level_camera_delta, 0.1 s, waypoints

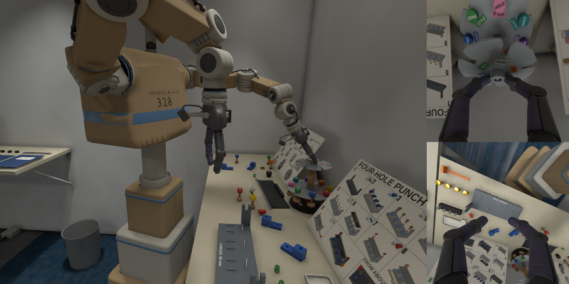R 4 194 526, 0 100 0, -28 0 96, 38, tips 0 -27 146, 0 27 147. L 417 299 874, 55 83 -8, 15 0 99, 20, tips 0 18 146, 0 -18 146. Base. Camera 1291, 0 26 97, 100 -1 0

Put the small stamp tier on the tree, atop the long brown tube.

R500500500500500500501i500501500 L500499500500500500486t500484494i500524490 B500500499
